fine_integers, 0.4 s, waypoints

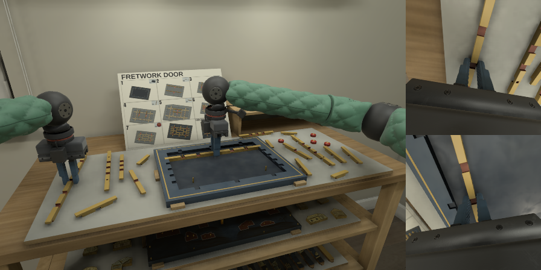R 784 -4 36, 0 0 -100, -100 1 0, 14. L 751 442 28, 0 0 -100, -11 -99 0, 16. Base. Camera 65 253 416, 88 -26 -39, -29 -96 -1
78382,-378,3585,22087,-22303,21,1438,75087,44161,2788,31356,-1699,-8,1591,0,0,0

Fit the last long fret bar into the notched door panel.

78402,-350,3653,22079,-22296,3,2155,75058,44198,3173,31364,-1699,-5,11,-7,1,-1
